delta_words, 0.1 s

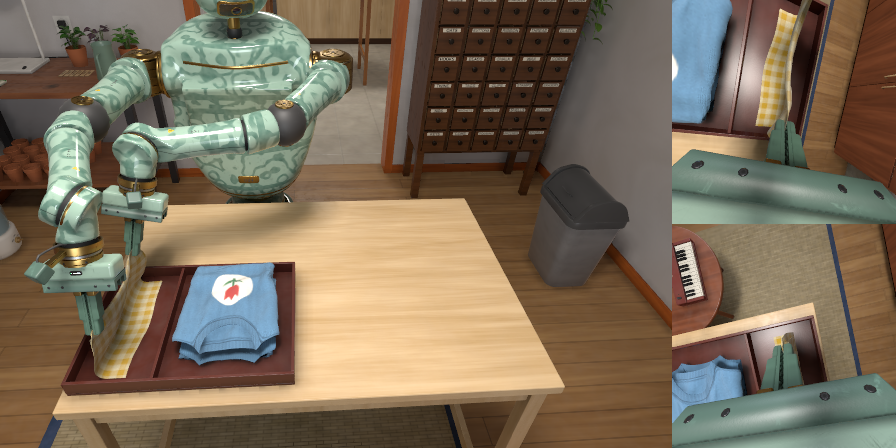R -395 597 500, 2 94 -34, -100 0 -7, 2. L -401 594 699, -19 93 -30, -98 -21 -4, 2. Base. Camera 1479, 1 60 80, 100 -2 0

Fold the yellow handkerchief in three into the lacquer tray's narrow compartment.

R left 10 down 11 tipaway 0 open 2 L left 10 down 11 near 1 tipnear 1 tipleft 1 close 2 B500500500
